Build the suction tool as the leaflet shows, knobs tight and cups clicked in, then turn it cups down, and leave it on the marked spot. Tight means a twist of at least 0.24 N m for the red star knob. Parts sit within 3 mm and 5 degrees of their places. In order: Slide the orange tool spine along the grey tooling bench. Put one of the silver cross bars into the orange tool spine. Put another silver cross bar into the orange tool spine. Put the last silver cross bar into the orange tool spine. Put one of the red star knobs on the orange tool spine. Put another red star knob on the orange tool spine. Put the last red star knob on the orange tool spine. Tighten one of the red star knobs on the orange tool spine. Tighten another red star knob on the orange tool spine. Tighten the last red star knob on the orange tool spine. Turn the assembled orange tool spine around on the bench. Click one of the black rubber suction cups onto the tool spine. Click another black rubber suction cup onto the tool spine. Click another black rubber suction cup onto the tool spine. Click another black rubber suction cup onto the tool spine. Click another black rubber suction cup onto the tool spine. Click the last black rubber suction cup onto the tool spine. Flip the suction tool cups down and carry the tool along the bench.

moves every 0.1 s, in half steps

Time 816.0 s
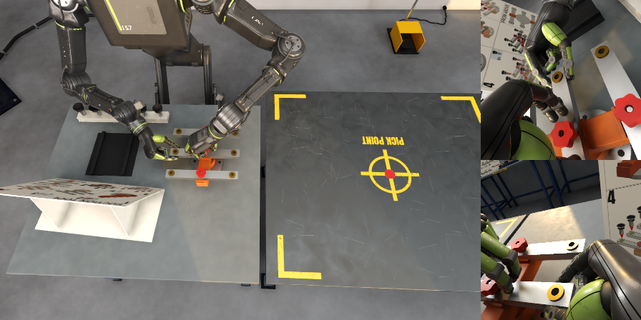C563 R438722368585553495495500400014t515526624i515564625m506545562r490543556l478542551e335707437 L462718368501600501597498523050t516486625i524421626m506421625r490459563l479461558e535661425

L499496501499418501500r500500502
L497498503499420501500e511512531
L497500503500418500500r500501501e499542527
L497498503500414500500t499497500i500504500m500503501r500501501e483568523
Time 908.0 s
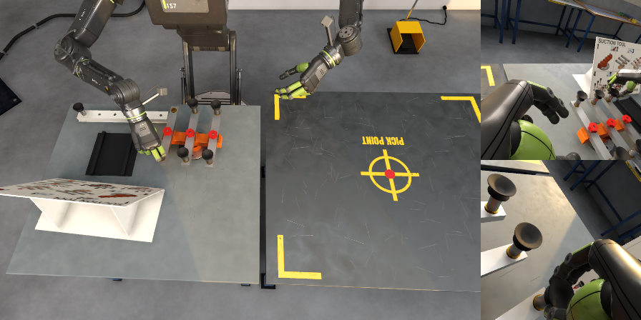C563 R428710362499600494547495412021t515527624i524562625m506562625r490542556l478542551e355668432 L527671399420557518521499598044t515483624i524424625m507424625r490460566l479461560e582636487

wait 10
Rt501516496i498491497m500493497r500501500
Rt500506499i499497499m500497499
Rt500499500i500501500m500501500r500499500
Rt500497500i500503500m500503500r500499500
Rt500496500i500505500m500505500
Rt500485500i501517500m500518500r500498502l500499501
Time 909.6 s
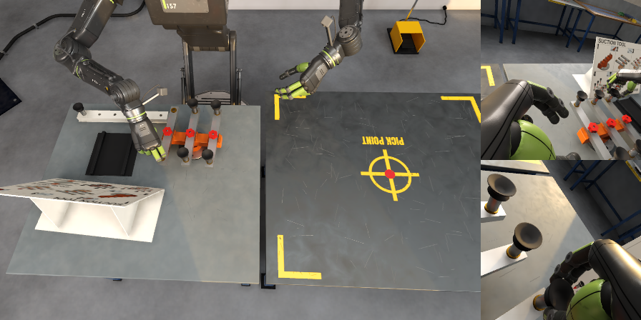C563 R428710362499600494547495412027t515523624i524565625m506565625r490542556l478542551e355668432 L527671399420557518521499598044t515483624i524424625m507424625r490460566l479461560e582636488

Rt500484500i500519500m500519500r500499506l501498505
Rt500491500i500513500m500513500r500499505l500498504
Rl501498506
Ri499500500r500501504
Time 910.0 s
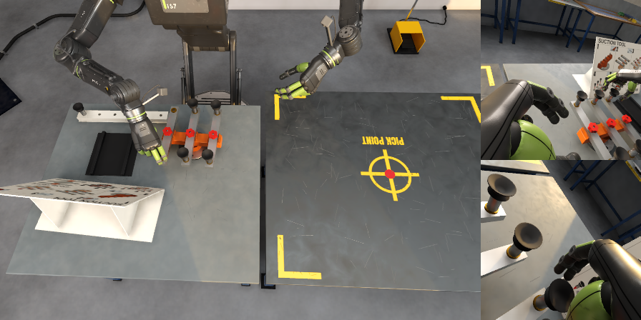C563 R428710362499600494547495412058t515510624i524582626m506583626r490540561l478540555e355668432 L527671399420557518521499598044t515483624i524424625m507424625r490460566l479461560e582636488

Rt500501500r500500504l501500504
Rr500501503l500500502
R497496503r500500502
R497480503
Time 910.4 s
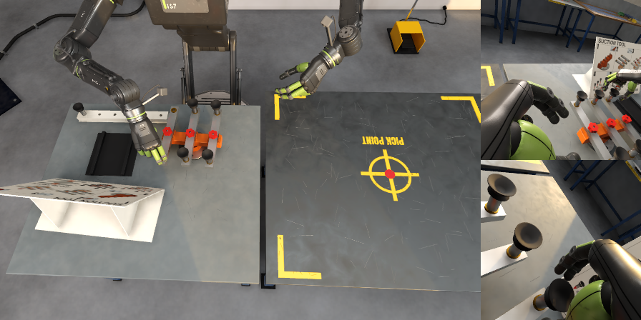C563 R428710362499600494547495412057t515511624i523582626m506583626r490541565l478539559e355668432 L527671399420557518521499598044t515483624i524424625m507424625r490460566l479461560e582636488

R497460503
R487438516500500506500
R473422533500498514500t500501500m500499500
R459418550499496521500
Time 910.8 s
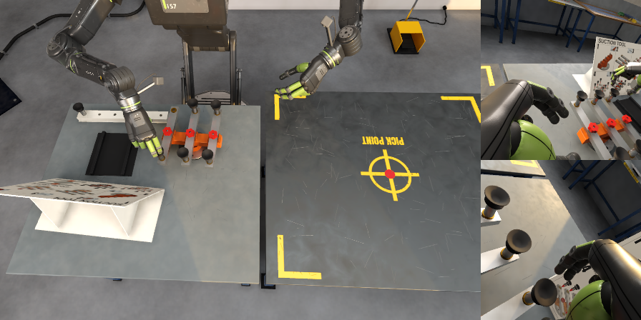C563 R425698365494600493548497412056t515511624i523582626m506583626r490540566l478539559e352662431 L527671398420557518521499598044t515483624i524424625m507424625r490460566l479461560e582636488

R448426561499494524500
R432446568499494521500
R420468570501496516500t500501500m500499500
R411490567503498508500i500499500e427480563
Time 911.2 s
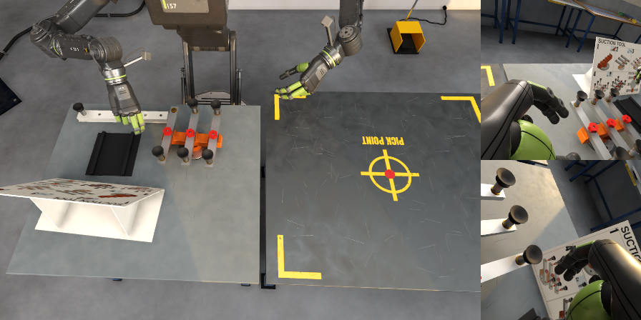C563 R411686378480598491551503414055t515512624i523582626m506582626r490540566l478539559e341655438 L527671399420557518521499598044t515483624i524424625m507424625r490460566l479461560e582636488

R406506564503498503500e424486580
R403520561504498499500e421488597
R406526558504498496500
R406532556503498494500
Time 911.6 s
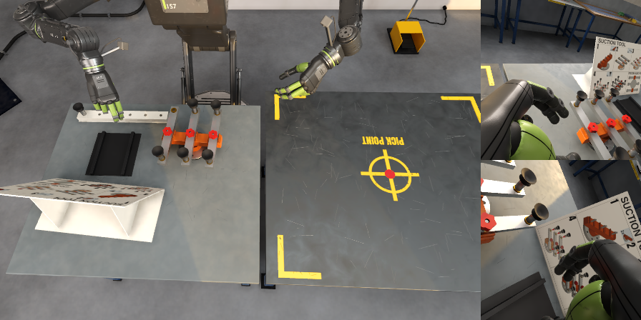C563 R393689390479598493552505415054t515512624i523581626m506581626r490540566l478539559e324652458 L527671399420557518521499598044t515483624i524424625m507424625r490460566l479461560e582636488

R405534553504498493500
R405536553503500492500
R407538551504500490500
R408542550504498490500
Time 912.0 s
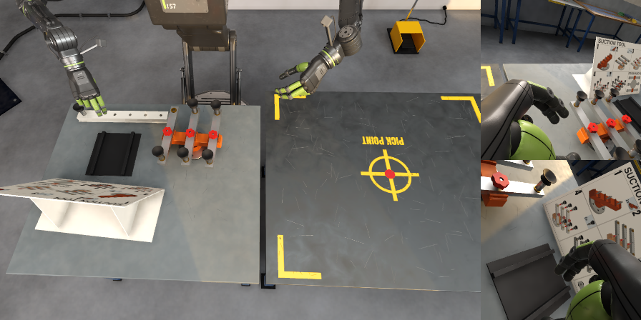C563 R370698403486599495553503415054t515513624i523581626m506581626r490540566l478539559e315644484 L527671399420557518521499598044t515483624i524424625m507424625r490460566l479461560e582636487

R407542549504498490500
R408542550504500490500
R408542550504500490500
R408542550504500490500
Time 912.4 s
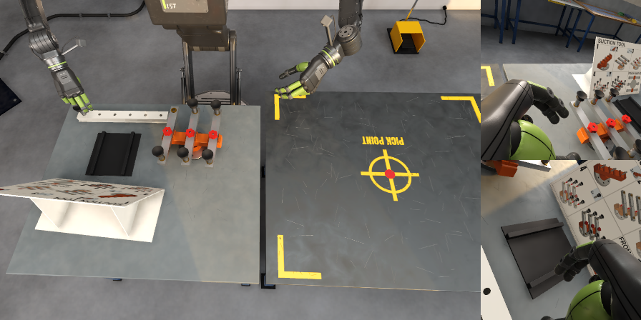C563 R350707413494600498554502416054t515513624i523581626m506581626r490540566l478539559e314634501 L527671399420557518521499598044t515483624i524424625m507424625r490460566l479461560e582636487

R408540547501500490500
R422534541501498490500
R441526531501498493500
R468514519
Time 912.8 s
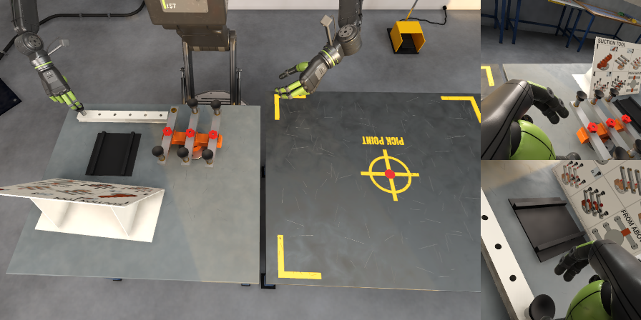C563 R333715422500600499554499416054t515513624i523581626m506581626r490540566l478539559e315630507 L527670399420557518521499598044t515483624i524424625m507424625r490460566l479461560e582636487

hold
R500500500
hold
R500502500
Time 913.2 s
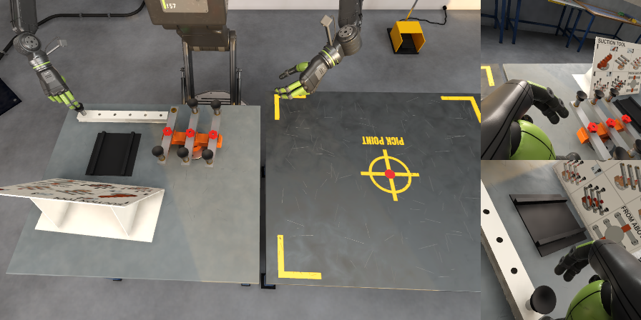C563 R332716423500600500554500416054t515513624i523581626m506581626r490540566l478539559e315630507 L527671399420557518521499598044t515483624i524424625m507424625r490460566l479461560e582636487

R500524500
R501548499
R501552499
R500542500
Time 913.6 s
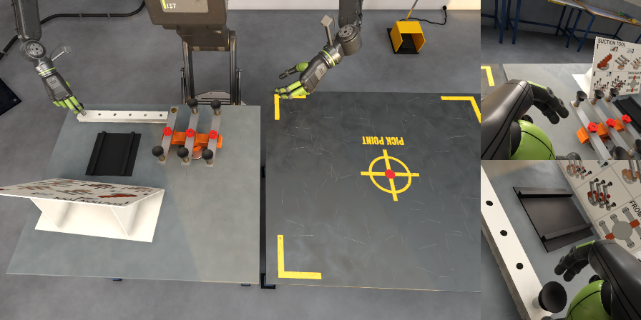C563 R332724423500600500554500416054t515513624i523581626m506581626r490540566l478539559e315633504 L527671399420557518521499598044t515483624i524424625m507424625r490460566l479461560e582636487

R500522500
hold
hold
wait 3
R501498499
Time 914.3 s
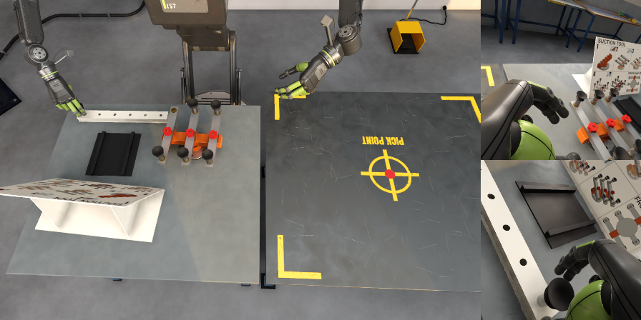C563 R332727423500600500554500416054t515513624i523581626m506581626r490540566l478539559e314634502 L527671399420557518521499598044t515483624i524424625m507424625r490460566l479461560e582636487

hold
hold
hold
Rt500505500i500495500m500495500
hold
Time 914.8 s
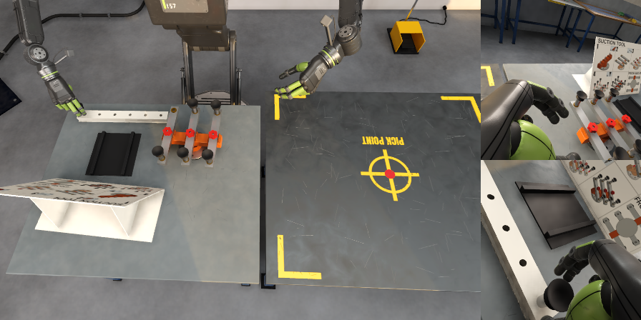C563 R332727423500600500554500416049t515515624i523579626m506579626r490540566l478539559e314634502 L527671399420557518521499598044t515483624i524424625m507424625r490460566l479461560e582636487

Rt500505500i500495500m500494500
Rt500504500i500495500m500494500
Rt500504500i500495500m500494500
Rt500504500i500495500m500494500
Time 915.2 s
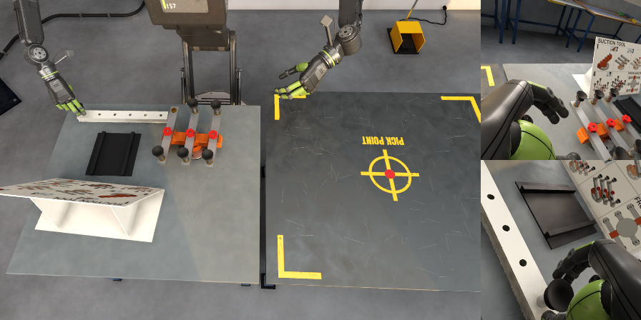C563 R332727423500600500554500416037t515520624i523573626m506571626r490540566l478539559e314634502 L527671399420557518521499598044t515483624i524424625m507424625r490460566l479461560e582636487

Rt500504500i500495500m500494500
Rt500504500i500494500m500494500
Rt500504500i500494500m500494500
Rt499504500i500494500m500494500
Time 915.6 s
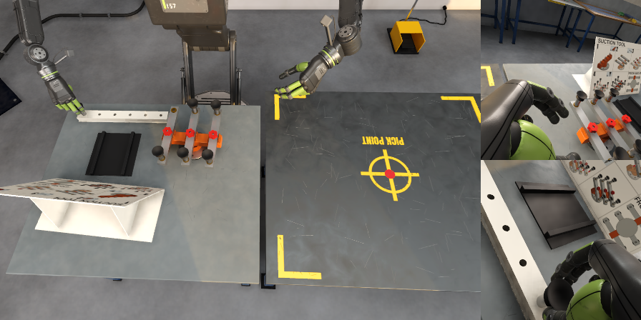C563 R332727423500600500554500416027t516524625i523566626m506565626r490540566l478539559e314634502 L527671399420557518521499598044t515483624i524424625m507424625r490460566l479461560e582636487

Rt499500500i500494500m500499500
Rt500503499i500498499m500497498
Rt501512497i500496498m500494497r500500498l501500499
Rt502520495i499494497m500491496r500500497l501500497
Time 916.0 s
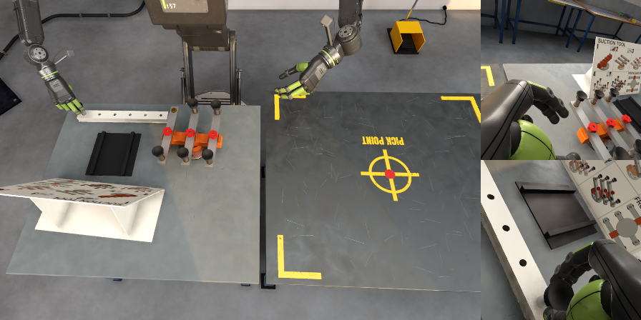C563 R332727423500600500554500416023t515525624i524563625m506563625r490540565l479539559e314634502 L527671399420557518521499598044t515483624i524424625m507424625r490460566l479461560e582636487

Rt502521494i499492497m500490496
Rt502519495r500500497l501500497
Ri499491498m499489496r500500497l501501497
Rt501517496
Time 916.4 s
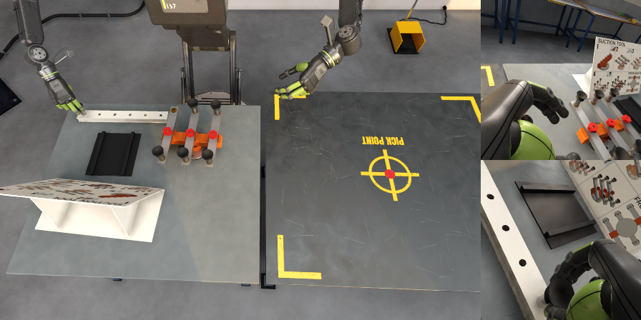C563 R332727423500600499554499416021t516527624i524563625m506563625r490540561l479540555e314634502 L527671399420557518521499598044t515483624i524424625m507424625r490460566l479461560e582636487

Ri498491498r500500497l500500498
R501494501l500500498
R501478501t502517495r500501497
R499452501
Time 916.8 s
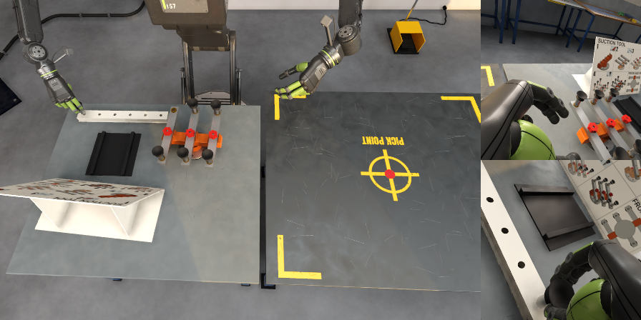C563 R333725423500600499554499416021t516527624i523563625m506563625r490540558l479540553e314633503 L527671399420557518521499598044t515483624i524424625m507424625r490460566l479461560e582636487

R501426501l500501499
R508404500503500500500
R528402497507502499500t501517495r499501499l500501499
R558416490513506499500e501494504
